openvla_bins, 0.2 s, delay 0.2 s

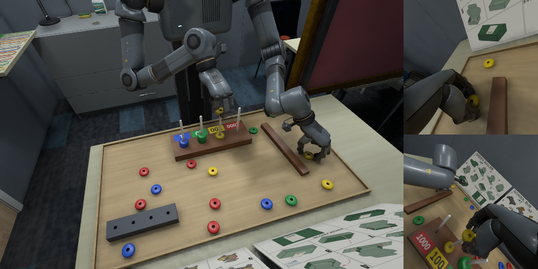R 65 -86 711, 4 70 72, 50 61 -62, 29, tips 16 24 124, 25 69 125, 6 69 124, -14 43 56. L 384 69 753, 4 68 73, -88 -32 35, 33, tips 17 -21 124, 26 -71 125, 6 -71 125, -13 -40 66. Base. Camera 631, -4 -69 -72

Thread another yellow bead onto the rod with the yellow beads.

130 148 150 128 128 128 36 128 128 128 128 128 128 128 128 128 128 128 128 128 128 129 128 128 128 42 129 126 127 129 127 127 128 127 127 128 128 128 128 128 128
